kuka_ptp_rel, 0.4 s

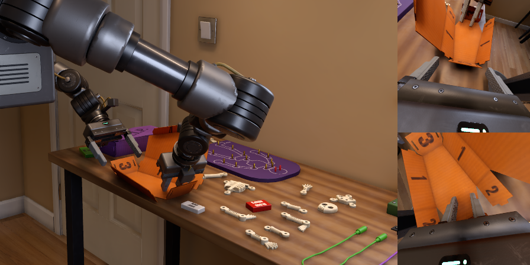R joints 60 34 -93 100 -38 -12 -119, 481 -74 817, 13 59 -80, 98 -20 0, 30. L joints 55 49 -93 101 -23 11 -135, 452 135 841, 7 -82 -57, -100 -9 0, 109. Torso joints 789. Base. Camera -293 -1142 1328, 60 75 -27, 79 -62 3

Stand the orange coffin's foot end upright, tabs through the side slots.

R: PTP_REL {A1 -0.05, A2 -0.07, A3 -0.03, A4 -0.15, A5 0.05, A6 0.03, A7 -0.07}
L: PTP_REL {A1 -0.62, A2 -4.71, A3 -1.59, A4 -2.37, A5 2.09, A6 -2.32, A7 0.52}
